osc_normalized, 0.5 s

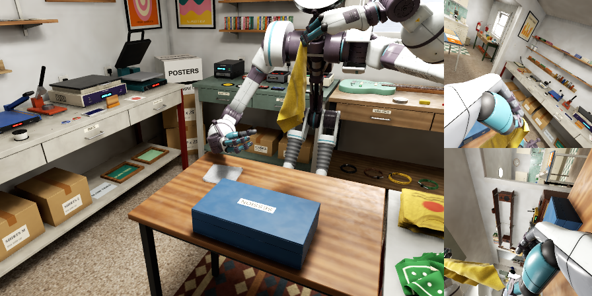R 621 -122 992, -6 91 42, 99 10 -6, 60, tips 21 18 153, 30 98 155, 6 98 154. L 634 78 1368, -40 -76 -51, -89 46 1, 0, tips 20 -51 153, 28 -68 155, 6 -66 153. Base. Camera 1655 294 1456, -80 -42 -42, -45 89 -2

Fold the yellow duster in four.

[0.006, 0.163, 0.108, 0.079, -0.051, 0.041, -0.01, 0.000, 0.000, 0.000, 0.000, 0.000, 0.000, 0.000, 0.000, 0.000, 0.000, 0.000, 0.000, 0.000, 0.000, 0.000, 1.00, 0.000, 0.000, 0.000, 0.000, 0.000, 0.000, 0.000, 0.000, 0.000, 0.000, 0.000, 0.000]
